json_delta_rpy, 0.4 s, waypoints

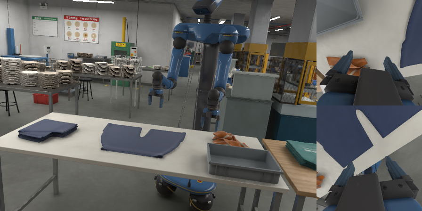R 503 -125 210, 0 0 -100, 0 -100 0, 94. L 500 333 154, 0 0 -100, 0 -100 0, 94. Base. Camera 2018 945 687, -80 -55 -25, -58 81 8

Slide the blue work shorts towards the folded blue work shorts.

{"right": {"position": {"x": -0.7, "y": -0.7, "z": 0.4}, "rotation": {"roll": 0.1, "pitch": 0.0, "yaw": 0.0}}, "left": {"position": {"x": -0.6, "y": -0.7, "z": 0.4}, "rotation": {"roll": 0.1, "pitch": -0.1, "yaw": 0.0}}, "base": {"forward": 48.5, "left": -3.9, "turn_left": -8.6}}
